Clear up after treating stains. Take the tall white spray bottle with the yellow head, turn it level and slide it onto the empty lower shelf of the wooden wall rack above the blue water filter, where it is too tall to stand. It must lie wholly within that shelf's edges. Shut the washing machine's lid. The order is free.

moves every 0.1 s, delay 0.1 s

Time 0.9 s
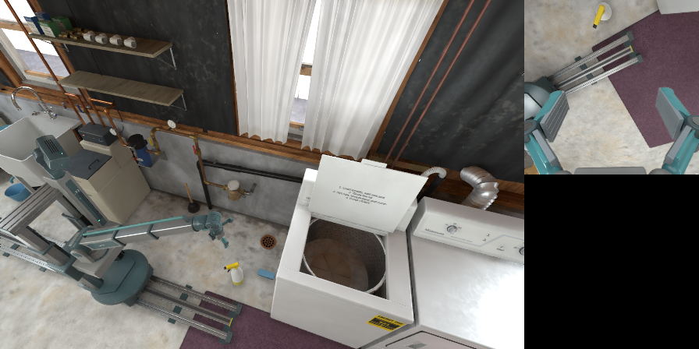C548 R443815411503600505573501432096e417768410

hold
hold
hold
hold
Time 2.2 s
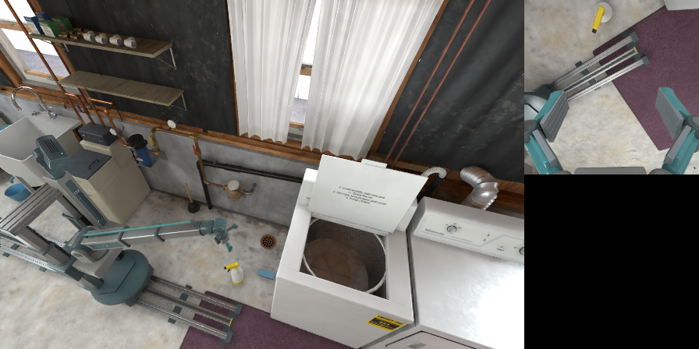C548 R445843418500600503568502427096e421794417

R507568516498507503500
R507568516498507503500
R507567517498507503500
R507567517498508502500
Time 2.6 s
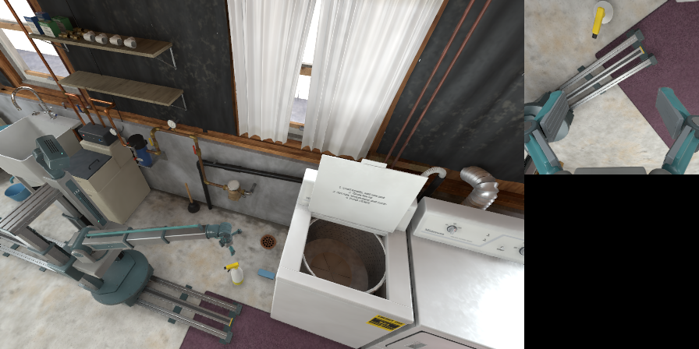C548 R447866423497600501562502421096e425814423

R507567517498508502500
R507568517498507502500
R507568517498507503500
R507568517498507503500
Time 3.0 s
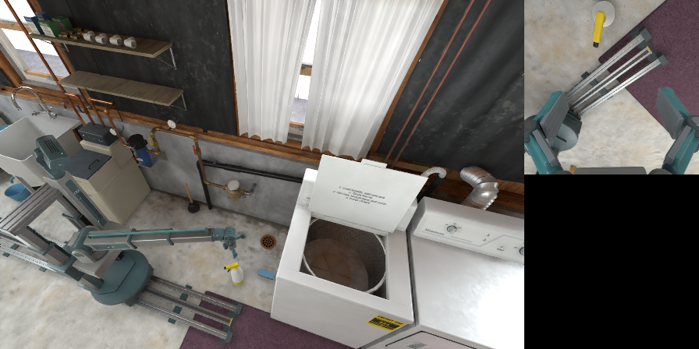C548 R450889429494600499555502416096e428834429

R507568516498507503500
R507567517498507503500
R507567517498507503500
R507568517497508503500
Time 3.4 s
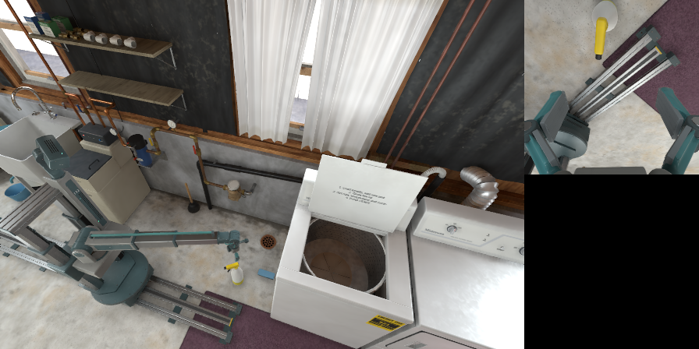C548 R452912435490599497547502412096e433855435

R507568517497508502500
R507568517498507502500
R507567517498506502500
R507566517499505502500
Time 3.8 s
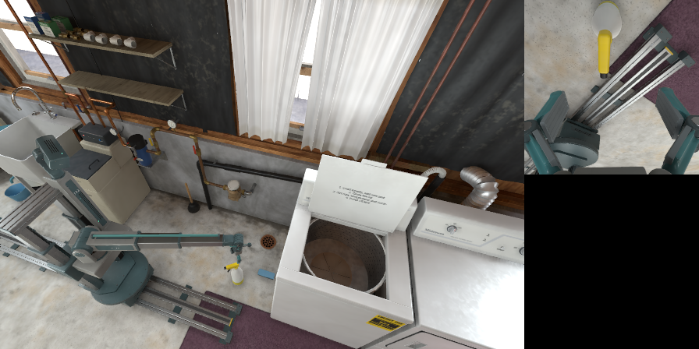C548 R455935440486599495539501408096e438876441

R507564516499505502500
R506554513
R504543510
R502526506
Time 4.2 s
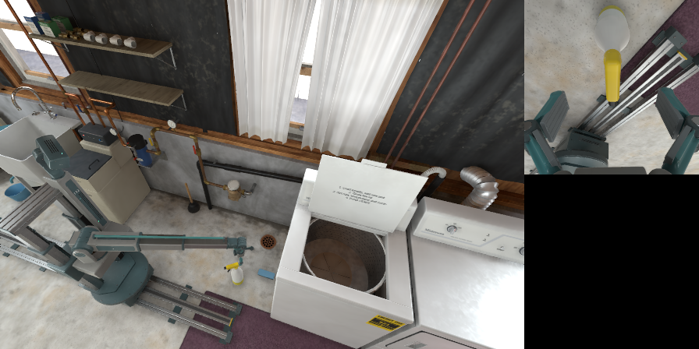C548 R457956446484598494534500406096e442895447

hold
hold
hold
hold
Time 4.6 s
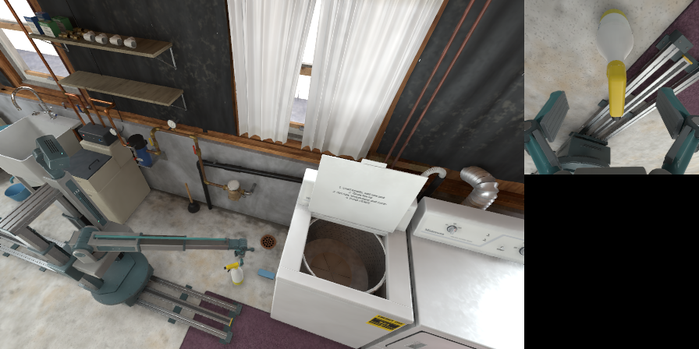C548 R458963447484598494534500406096e443901448

R499509498500500500464
R497519496500501500500
R494533493
R492542492500502500500
R489546491
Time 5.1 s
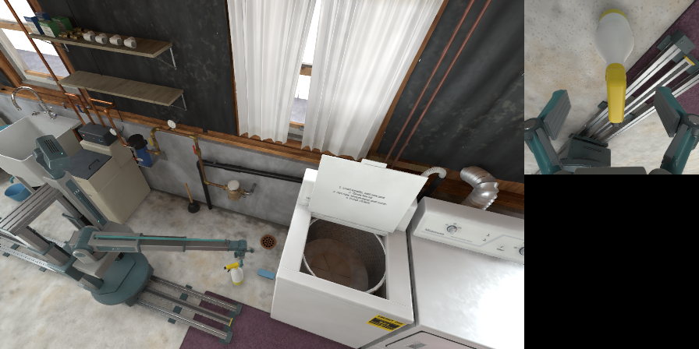C548 R457968446484598495533500406088e442906447

R488547492
R488540493
R489535495
R490527496
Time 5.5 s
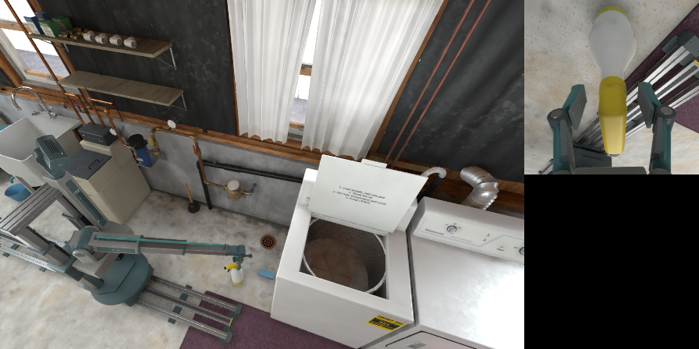C548 R453983444483598495532500405060e439920444

R492522497
R495513498
hold
R499502500
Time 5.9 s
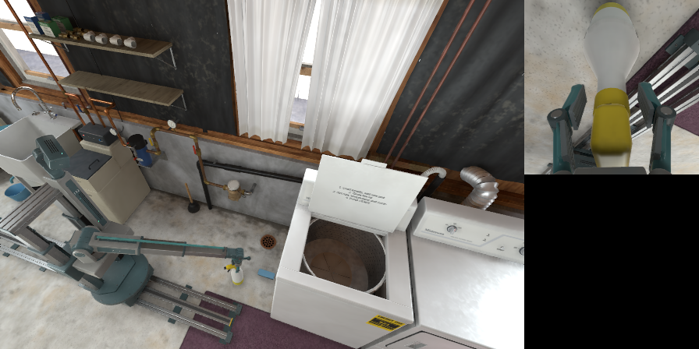C548 R450991442483598495532500405060e436927443

R500501500500501500460
R500500500500501500460
R500500500500500500460
R500500500500500500460
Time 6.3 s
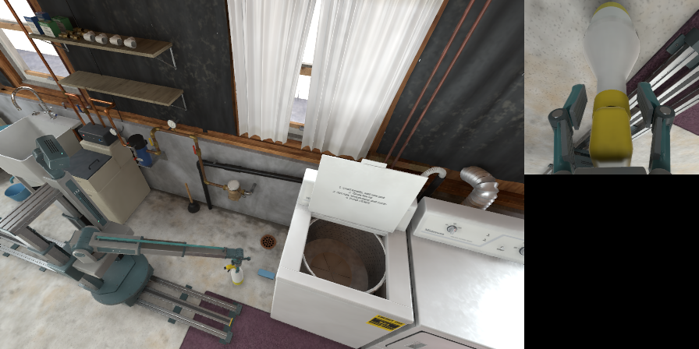C548 R450992442484598495531500405055e436927443

R500500500500500500460
R500500500500500500463
hold
hold
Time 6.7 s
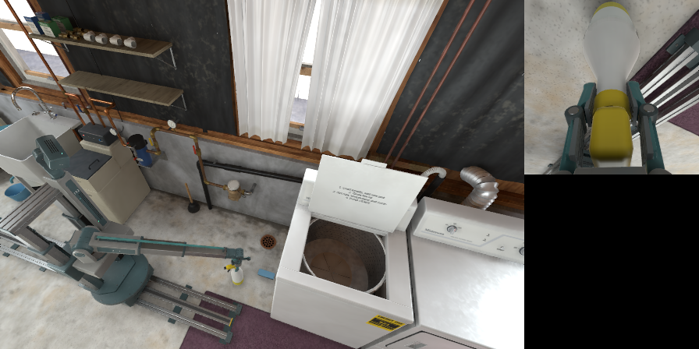C548 R450992442484598495531500405035e436927443

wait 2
R500499500
R500496500e500496501
R500491500e500491501
R500484500e500484500
R500477500e501477500
